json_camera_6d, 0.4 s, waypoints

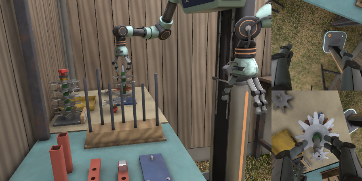R -84 -129 1330, 5 96 26, 95 4 -31, 43, tips 0 -33 145, 12 27 146, -12 27 146. L 349 38 700, 5 96 26, -36 -22 91, 126, tips 0 75 145, 12 -74 147, -12 -74 147. Base. Camera 422, -5 -97 -25
{"right": {"position": [-0.084, -0.129, 1.330], "rotation": [0.311, -0.262, 0.914, 0.949, 0.036, -0.313], "gripper": 0.043, "thumb": [0.000, -0.033, 0.145], "index": [0.012, 0.027, 0.146], "middle": [-0.012, 0.027, 0.146]}, "left": {"position": [0.349, 0.038, 0.700], "rotation": [-0.933, 0.139, -0.333, -0.357, -0.223, 0.907], "gripper": 0.126, "thumb": [0.000, 0.075, 0.145], "index": [0.012, -0.074, 0.147], "middle": [-0.012, -0.074, 0.147]}, "base": [0.000, 0.000, 0.000]}

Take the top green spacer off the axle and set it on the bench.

{"right": {"position": [-0.082, -0.115, 1.340], "rotation": [0.311, -0.262, 0.913, 0.949, 0.036, -0.313], "gripper": 0.043, "thumb": [0.000, -0.030, 0.145], "index": [0.012, 0.030, 0.146], "middle": [-0.012, 0.030, 0.146]}, "left": {"position": [0.349, 0.039, 0.700], "rotation": [-0.933, 0.140, -0.333, -0.357, -0.224, 0.907], "gripper": 0.126, "thumb": [0.000, 0.075, 0.145], "index": [0.012, -0.074, 0.147], "middle": [-0.012, -0.074, 0.147]}, "base": [0.000, 0.000, 0.000]}
